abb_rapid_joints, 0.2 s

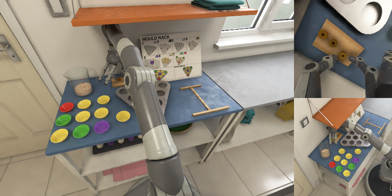R joints 16 54 22 31 -57 120 -154, 767 -118 813, -1 2 -100, -32 95 2, 35, tips 0 -31 176, 30 122 159, 0 28 178, -30 125 157. Torso joints 424. Base. Head -31 42. Camera 12 114 1300, 63 -38 -67, -52 -86 0
MoveAbsJ [16.1,53.9,21.9,31.4,-57.3,119.6,-154.2], vmax, fine, tool0;
g_MoveTo 35.2;
Set_thumb [0.0,-30.6,175.8];
Set_index [30.3,122.5,159.0];
Set_middle [0.0,27.9,178.1];
Set_ring [-30.3,124.8,156.7];
Set_torso [423.7];
Set_base [0.0,0.0,0.0];
Set_head [-31.1,42.2];

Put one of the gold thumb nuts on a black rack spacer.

MoveAbsJ [16.9,53.2,22.8,34.8,-55.8,116.0,-151.5], vmax, fine, tool0;
g_MoveTo 35.1;
Set_thumb [0.0,-31.2,175.9];
Set_index [30.3,125.2,156.2];
Set_middle [0.0,27.6,177.8];
Set_ring [-30.3,125.3,156.9];
Set_head [-31.0,42.2];
